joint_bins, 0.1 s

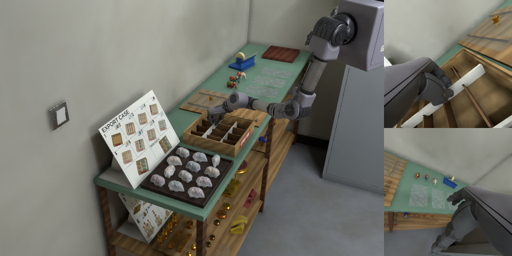R joints -47 140 122 8 -28 133, 507 -299 345, 0 0 -100, 100 0 0, 96, tips 15 -12 123, 26 105 124, 5 106 125, -16 106 122, -40 102 103. L joints 3 10 76 -15 -39 37, 513 401 56, 13 6 -99, -90 -41 -15, 0, tips 15 -40 123, 21 -53 125, 5 -52 125, -12 -43 55, -28 -40 51. Torso joints 670. Base. Camera -892 1474 1081, 72 -47 -51, -55 -83 0

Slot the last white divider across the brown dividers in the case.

128 128 128 128 128 128 255 128 128 128 128 128 128 128 128 128 128 128 128 128 128 128 128 128 124 126 131 130 0 129 128 129 128 128 128 128 128 128 128 128 128 128 128 128 128 128 128 128
